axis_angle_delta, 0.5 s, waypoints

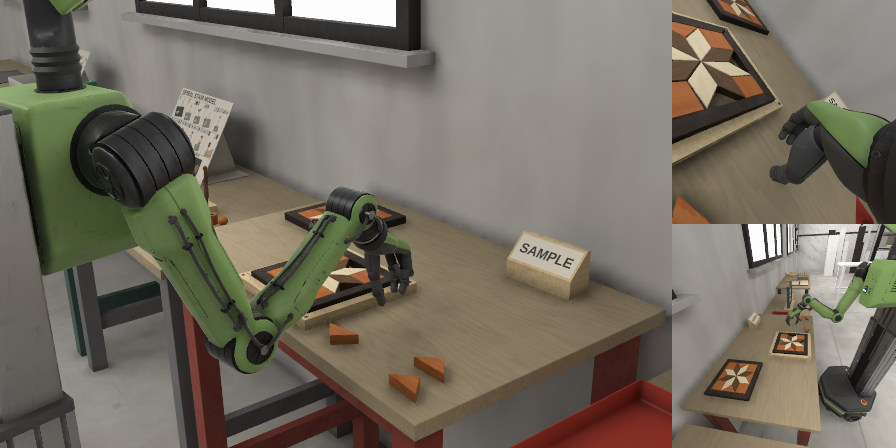R 553 -152 63, 3 -13 -99, 98 21 0, 44, tips 15 17 124, 24 76 125, 6 77 126, -10 40 66. Base. Camera -421 -1043 683, 65 68 -34, 72 -70 -4

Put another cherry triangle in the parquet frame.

position: 0.0 0.0 0.0; gripper: 4.5; thumb: 0.0 0.0 0.0; index: 0.0 0.0 0.0; middle: 0.0 0.1 0.0; ring: 0.0 0.0 0.0
base: 0.1 0.0 -14.5
